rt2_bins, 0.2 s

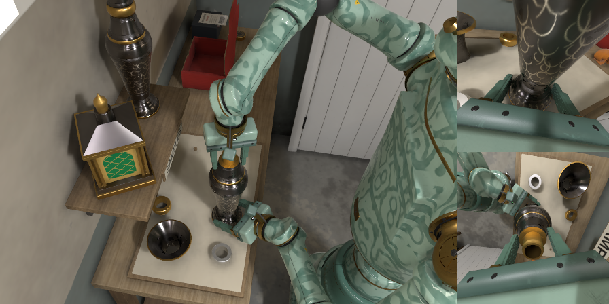R 475 -16 1079, 0 0 -100, 93 36 0, 58. L 471 -15 835, 80 -42 -43, -46 -89 0, 80. Base. Camera 397 535 1816, 9 -61 -78, -98 -17 2

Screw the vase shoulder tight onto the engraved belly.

0 128 128 128 129 128 69 141 128 128 128 128 128 128 94 128 128 128
